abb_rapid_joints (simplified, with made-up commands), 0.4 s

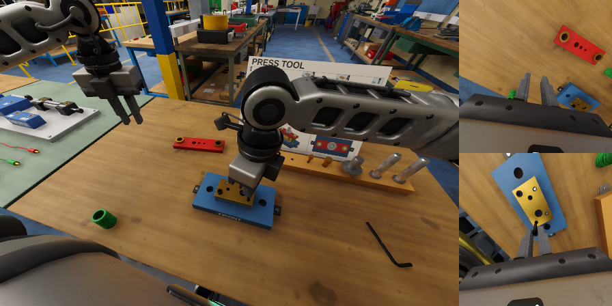R joints 90 8 -84 111 92 -96 -154, 303 41 111, 0 0 -100, 97 -22 0, 12. L joints 113 80 -95 112 -80 105 -124, 361 380 182, 0 0 -100, 41 -91 0, 22. Torso joints 415. Base. Head 19 46. Camera 116 26 409, 66 22 -72, 32 -95 0
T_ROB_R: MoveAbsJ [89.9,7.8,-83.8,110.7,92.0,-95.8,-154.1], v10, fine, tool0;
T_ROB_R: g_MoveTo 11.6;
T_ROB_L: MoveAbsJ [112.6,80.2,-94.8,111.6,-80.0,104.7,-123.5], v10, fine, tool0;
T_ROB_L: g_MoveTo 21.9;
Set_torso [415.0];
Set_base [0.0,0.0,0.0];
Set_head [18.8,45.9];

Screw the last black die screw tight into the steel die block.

T_ROB_R: MoveAbsJ [87.9,8.7,-85.7,111.2,89.1,-93.9,-154.7], v50, fine, tool0;
T_ROB_R: g_MoveTo 0.0;
Set_head [18.9,45.8];
